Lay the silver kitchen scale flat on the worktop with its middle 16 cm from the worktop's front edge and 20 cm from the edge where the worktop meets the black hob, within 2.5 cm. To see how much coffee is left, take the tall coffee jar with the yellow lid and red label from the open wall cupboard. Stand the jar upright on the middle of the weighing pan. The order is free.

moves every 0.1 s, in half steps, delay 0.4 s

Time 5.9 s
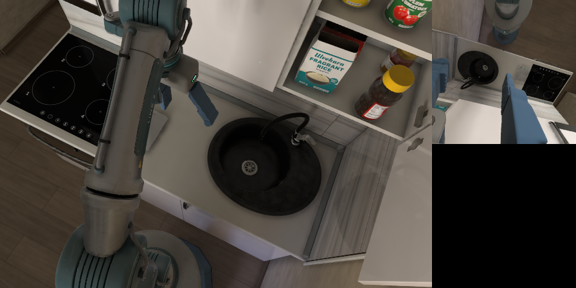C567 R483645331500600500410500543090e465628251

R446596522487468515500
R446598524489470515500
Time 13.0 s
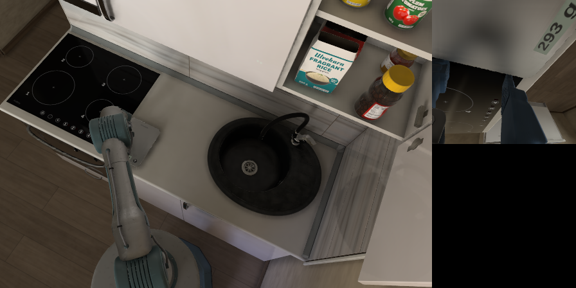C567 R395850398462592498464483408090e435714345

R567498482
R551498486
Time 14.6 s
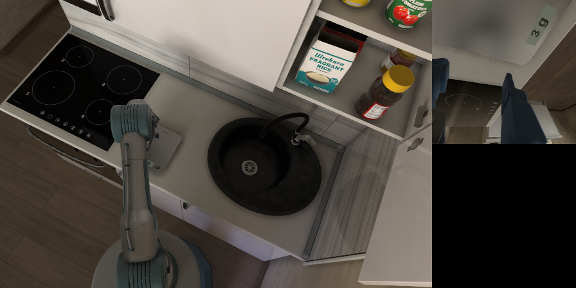C567 R422838392460592499462483409090e454694343

R595410469500534506500
R597410469503534505500
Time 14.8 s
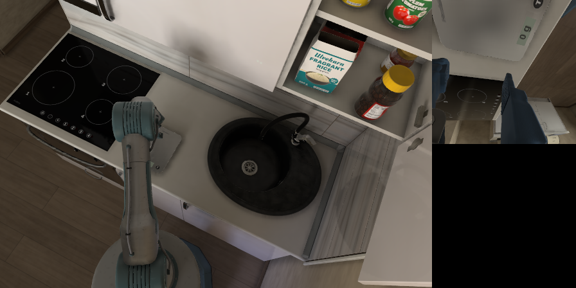C567 R431824389459591503453482413090e459683339

R596408471503534503500
R596408471505534504500
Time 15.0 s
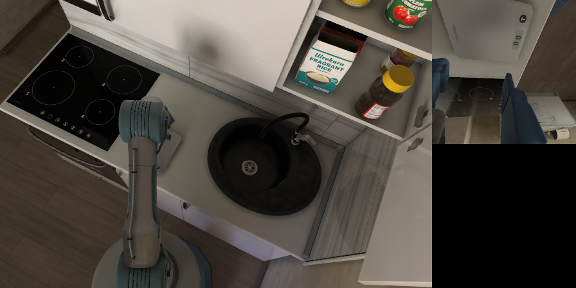C567 R440814386458591507444481419090e466674334

R598410472507536504500
R600410472509536503500
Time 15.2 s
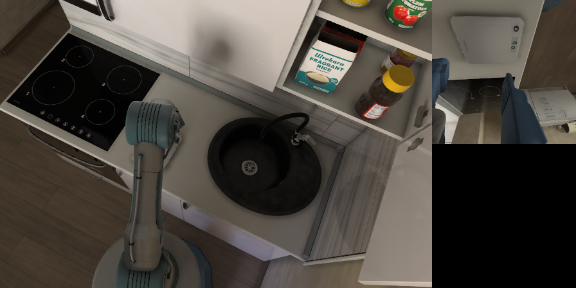C567 R450805383457590513435479427090e472665327

R598410472510536501500
R598408472513536500500
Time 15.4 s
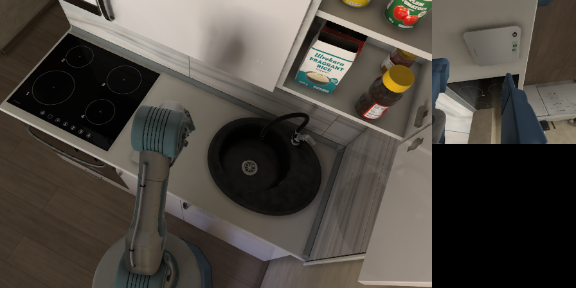C567 R460796380458589520427480435090e477657319

R598408472513536500500
R600408472515536499500
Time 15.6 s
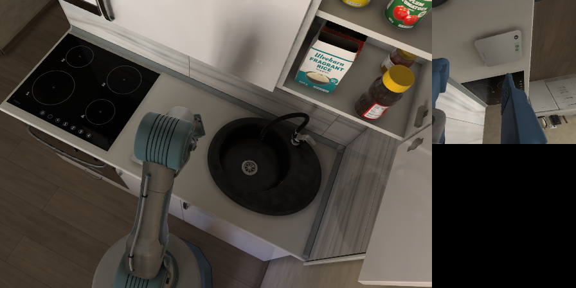C567 R470786377460587527419480445090e482650310

R599410474518536498500
R601408475518534496500
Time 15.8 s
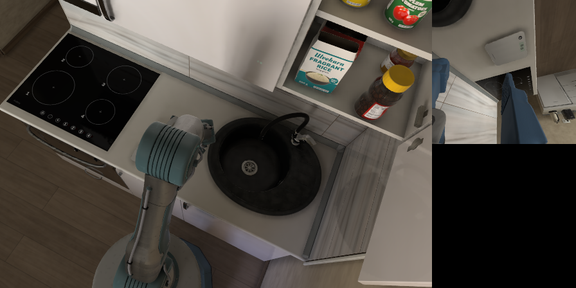C567 R478779375462586534414481452090e484644300

R600408472518534496500
R602408473518534496500
